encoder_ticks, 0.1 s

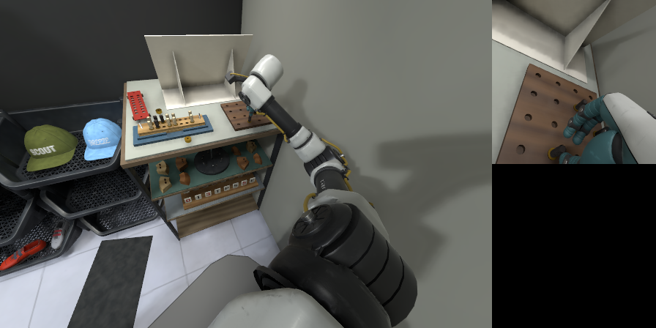R joints 28 59 109 33 -96 49, 492 -532 83, 4 -4 -100, 74 -67 6, 17, tips 15 31 125, 24 63 125, 6 63 125, -10 40 66, -22 39 60. Torso joints 244. Base. Head -46 45. Camera 107 -65 456, 40 -51 -76, -71 -70 9
2372,2725,3285,2424,959,2609,17,15,31,125,24,63,125,6,63,125,-10,40,66,-22,39,60,244,0,0,2048,1527,2556

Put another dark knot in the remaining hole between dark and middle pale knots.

2347,2738,3288,2432,982,2625,17,15,31,125,24,63,125,6,63,125,-10,40,66,-21,39,60,244,0,0,2048,1527,2556
